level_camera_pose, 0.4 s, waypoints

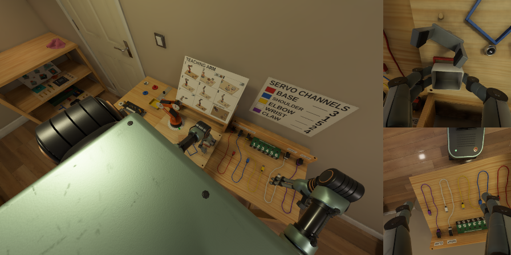R 430 658 58, 0 100 0, -75 0 66, 126, tips 0 -75 146, 12 74 147, -12 74 147. L 105 836 395, 21 96 17, -85 9 52, 51, tips 0 34 145, 12 -33 147, -12 -33 146. Base. Camera 879, 0 86 51, 100 0 0
R608664264500600500425500566126t500500500i500500500m500500500 L526709349521596517415509552051t500500500i500500500m500500500 B500500500

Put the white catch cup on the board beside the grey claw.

L526709349521596516415509552036t500484496i500514497m500514497
